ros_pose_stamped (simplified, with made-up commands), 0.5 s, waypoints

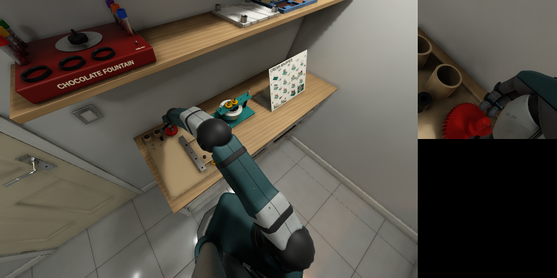R 382 661 58, 0 0 -100, 46 89 0, 38, tips 15 20 124, 24 73 125, 6 74 125. Base. Head 26 58. Camera 2 203 782, 48 23 -85, 43 -90 0
pose: {position: {x: 0.3818, y: 0.6611, z: 0.0582}, orientation: {x: 0.234, y: 0.972, z: 0.001, w: 0.000}}
gripper: {position: 0.0381}
thumb: {thumb_x: 0.0147, thumb_y: 0.0203, thumb_z: 0.1244}
index: {index_x: 0.0237, index_y: 0.0733, index_z: 0.1250}
middle: {middle_x: 0.0063, middle_y: 0.0735, middle_z: 0.1254}
base: {forward: 0.0000, left: 0.0000, turn_left: 0.000}
head: {pan: 0.446, tilt: 1.012}

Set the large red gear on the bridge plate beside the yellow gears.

pose: {position: {x: 0.3826, y: 0.6610, z: 0.0414}, orientation: {x: 0.234, y: 0.972, z: 0.002, w: 0.000}}
gripper: {position: 0.0383}
thumb: {thumb_x: 0.0148, thumb_y: 0.0201, thumb_z: 0.1244}
index: {index_x: 0.0236, index_y: 0.0733, index_z: 0.1250}
middle: {middle_x: 0.0063, middle_y: 0.0736, middle_z: 0.1253}
head: {pan: 0.444, tilt: 1.011}
